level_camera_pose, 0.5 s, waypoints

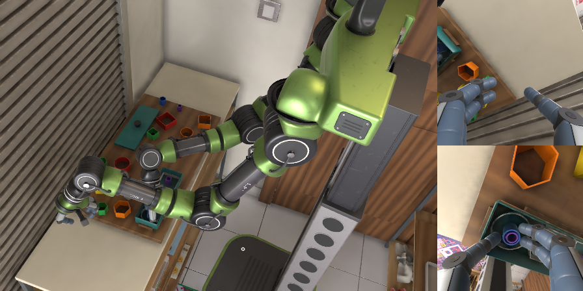R -97 1265 784, -2 100 5, -21 -5 98, 27, tips 0 -23 145, 12 21 147, -12 22 147. L -300 1162 690, 2 98 18, -85 11 -51, 42, tips 0 30 145, 12 -29 147, -12 -29 147. Base. Camera 2162, 8 75 66, 99 -11 0
R476816446498600505479495598027t500500500i500500500m500500500 L425790423502598518415511449042t500500500i500500500m500500500 B500500500

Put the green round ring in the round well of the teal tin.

R476807453499600505487495599025t500499500i500499500m500499500 L425792429501599517415510448042t500501501
